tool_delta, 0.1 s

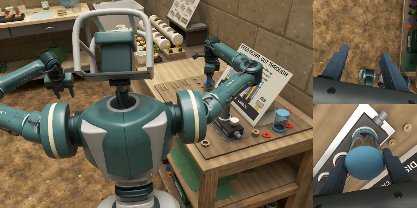R 247 667 1186, 0 100 0, 30 0 95, 56. L -435 599 998, -5 94 34, 99 0 13, 51. Base. Camera 834, -2 55 83, 100 4 0

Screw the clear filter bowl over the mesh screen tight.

R500500500500500561493 L500500500 B500500500
